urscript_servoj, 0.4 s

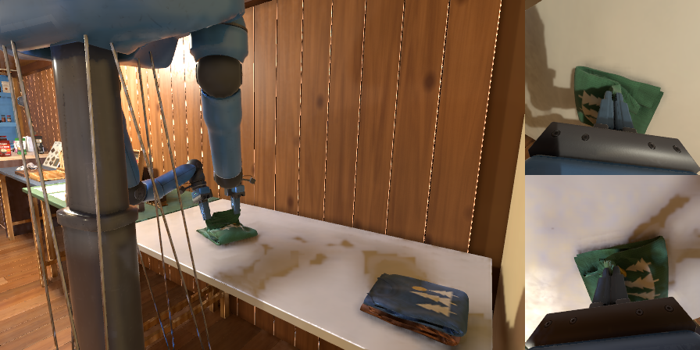R joints -27 32 65 -2 -99 -124, 556 22 87, -2 -5 -100, -49 -87 5, 4. L joints -5 6 99 25 -110 -16, 435 94 86, -16 -38 -91, 45 80 -41, 6. Torso joints 737. Base. Camera -557 -627 482, 89 41 -17, 42 -91 0
servoj([-0.4762, 0.5503, 1.1358, -0.0344, -1.7264, -2.1582]) # right
rq_move(243) # right
servoj([-0.0928, 0.1060, 1.7233, 0.4350, -1.9285, -0.2739]) # left
rq_move(238) # left
set_torso([0.737])
set_base([0.000, 0.000, 0.0000])

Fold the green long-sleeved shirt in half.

servoj([-0.4302, 0.4485, 1.3592, -0.0069, -1.8171, -2.2017]) # right
rq_move(251) # right
servoj([-0.2169, 0.0725, 1.8470, 0.3577, -1.9462, -0.1575]) # left
rq_move(235) # left
set_base([0.000, 0.000, -0.0003])
